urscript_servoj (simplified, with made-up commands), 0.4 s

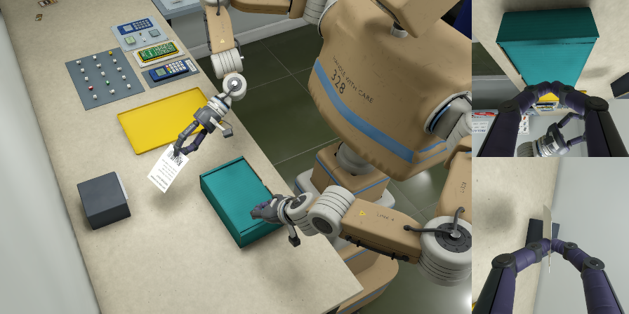R joints 99 37 -130 119 2 -58 112, 528 -158 163, 86 26 -44, 42 14 90, 0, tips 0 -6 145, 0 6 146. L joints 93 38 -99 103 -44 14 -19, 406 82 140, 2 -64 -76, 100 3 0, 0, tips 0 7 146, 0 -5 147. Torso joints 494. Base. Camera 750 552 1053, -31 -55 -78, -88 47 2
right: servoj([1.7241, 0.6416, -2.2651, 2.0778, 0.0294, -1.0098, 1.9591])
right: rq_move(255)
right: set_thumb([0.000, -0.006, 0.145])
right: set_index([0.000, 0.006, 0.146])
left: servoj([1.6156, 0.6660, -1.7344, 1.8042, -0.7637, 0.2375, -0.3269])
left: rq_move(255)
left: set_thumb([0.000, 0.007, 0.146])
left: set_index([0.000, -0.005, 0.147])
set_torso([0.494])
set_base([0.000, 0.000, 0.0000])

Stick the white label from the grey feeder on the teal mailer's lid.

right: servoj([1.6416, 0.8562, -2.1534, 2.0685, 0.0901, -0.3815, 1.4930])
right: rq_move(254)
right: set_thumb([0.000, 0.000, 0.142])
right: set_index([0.000, -0.005, 0.141])
left: servoj([1.6123, 0.6651, -1.7365, 1.8018, -0.7610, 0.2357, -0.3298])
left: set_thumb([0.000, 0.005, 0.144])
left: set_index([0.000, 0.000, 0.144])
set_torso([0.496])
set_base([0.000, 0.000, 0.0001])
